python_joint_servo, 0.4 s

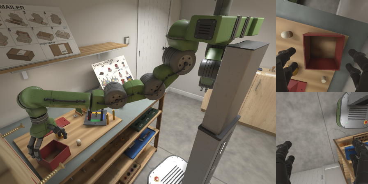R joints 72 -60 94 76 123 144 -40, 164 -462 90, 0 0 -100, 0 100 0, 126, tips 18 -74 147, 18 74 147, -18 74 147, -18 -74 147. L joints 66 45 25 32 134 128 4, 319 744 102, 0 0 -100, -45 89 0, 114, tips 19 65 146, 18 -65 147, -18 -65 147, -18 65 147. Torso joints 742. Base. Camera -272 745 635, 66 -58 -48, -65 -76 3
right.servo_j([1.265, -1.039, 1.645, 1.332, 2.139, 2.520, -0.697])
right.gripper.move(0.126)
right.move_thumb(0.018, -0.074, 0.147)
right.move_index(0.018, 0.074, 0.147)
right.move_middle(-0.018, 0.074, 0.147)
right.move_ring(-0.018, -0.074, 0.147)
left.servo_j([1.160, 0.786, 0.438, 0.560, 2.344, 2.235, 0.075])
left.gripper.move(0.114)
left.move_thumb(0.019, 0.065, 0.146)
left.move_index(0.018, -0.065, 0.147)
left.move_middle(-0.018, -0.065, 0.147)
left.move_ring(-0.018, 0.065, 0.147)
torso.move(0.742)
base.move(0.000, 0.000, 0.000)

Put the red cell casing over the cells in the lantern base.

left.servo_j([1.161, 0.795, 0.417, 0.559, 2.357, 2.215, 0.087])
left.move_index(0.018, -0.065, 0.146)
left.move_middle(-0.018, -0.065, 0.146)
left.move_ring(-0.018, 0.065, 0.146)
